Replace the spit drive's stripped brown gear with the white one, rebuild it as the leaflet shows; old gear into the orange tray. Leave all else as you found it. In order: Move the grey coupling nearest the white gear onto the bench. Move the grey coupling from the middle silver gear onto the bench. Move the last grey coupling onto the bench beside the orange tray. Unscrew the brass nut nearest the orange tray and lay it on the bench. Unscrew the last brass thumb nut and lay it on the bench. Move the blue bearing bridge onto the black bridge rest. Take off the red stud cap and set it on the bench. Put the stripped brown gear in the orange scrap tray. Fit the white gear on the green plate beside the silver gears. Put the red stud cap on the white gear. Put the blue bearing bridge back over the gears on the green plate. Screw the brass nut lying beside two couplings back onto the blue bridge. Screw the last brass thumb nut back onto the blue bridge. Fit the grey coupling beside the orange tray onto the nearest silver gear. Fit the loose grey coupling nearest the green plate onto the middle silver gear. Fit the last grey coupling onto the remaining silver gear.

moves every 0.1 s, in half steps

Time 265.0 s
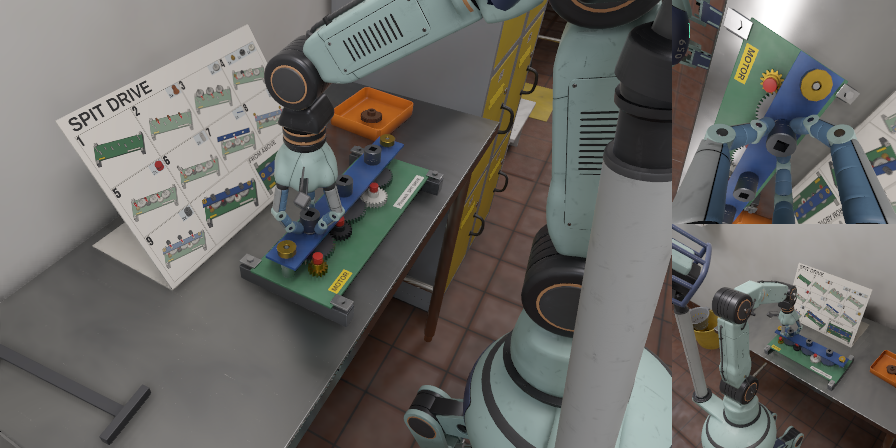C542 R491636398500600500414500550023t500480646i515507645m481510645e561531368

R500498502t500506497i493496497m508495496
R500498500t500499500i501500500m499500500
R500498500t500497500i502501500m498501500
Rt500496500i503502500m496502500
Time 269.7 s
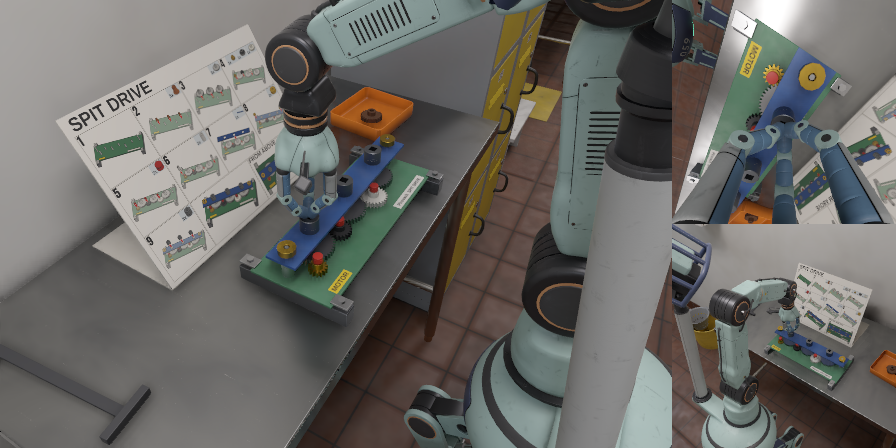C542 R492630399499600501414499550000t500495647i506503646m495503646e564531367

R501496496
R501466498
R507434503t500528479i468482470m534480468
R527426512t500514489i481489483m521487482
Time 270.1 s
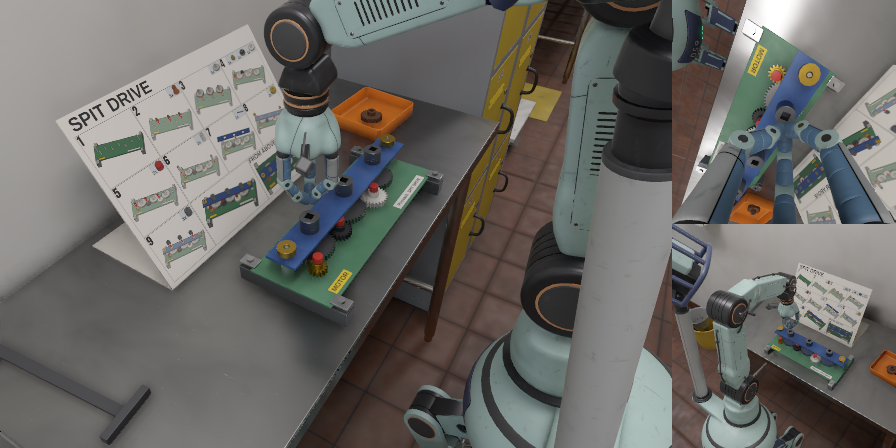C542 R493620399500600500414500550000t500495646i506503646m496504646e567530366

R548436520t500485499i508505498m492504498
R561454525t500468500i529517501m470516500
R566470526t500467501i530519502m468518501
R552482521t500475501m474515502
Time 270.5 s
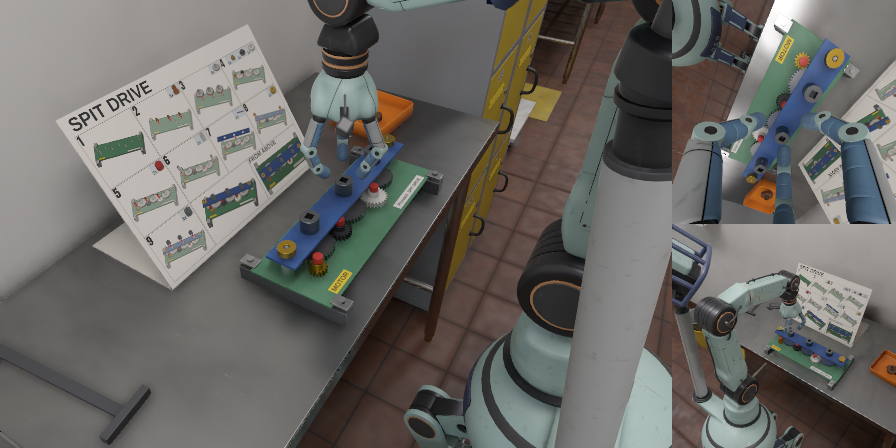C542 R506611404499600500414499550054t500464647i530518647m470517647e576529359

R534490513
R516496507
hold
Ri501500500
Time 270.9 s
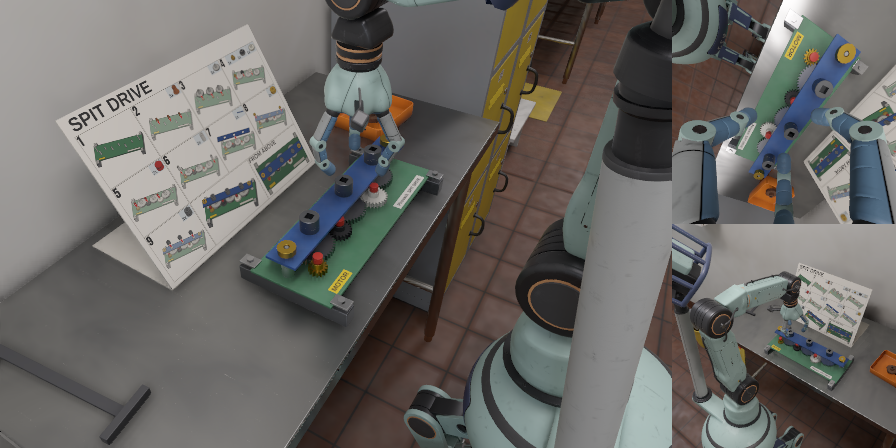C542 R509610405500600500414500550070t500457647i537522646m463521647e578529357

hold
hold
hold
hold
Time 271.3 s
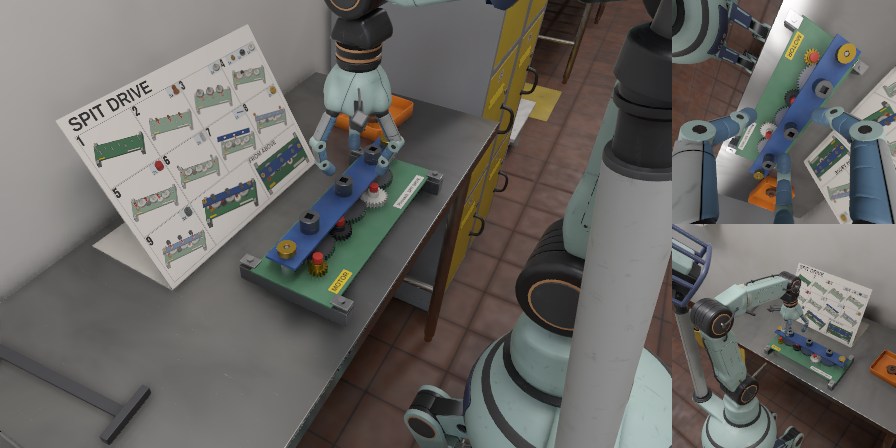C542 R509610405500600500413500550070t500457647i537521646m463521647e578529357

hold
hold
hold
hold
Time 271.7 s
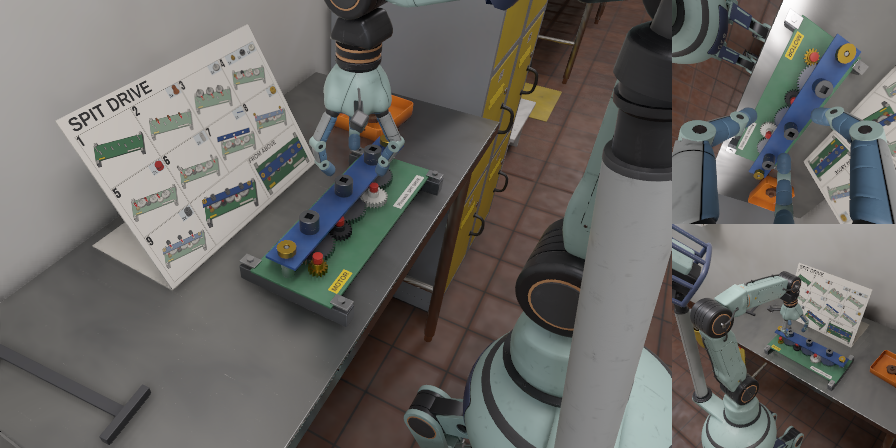C542 R509610405500600500413500550070t500457647i537521646m463521647e578529357

done
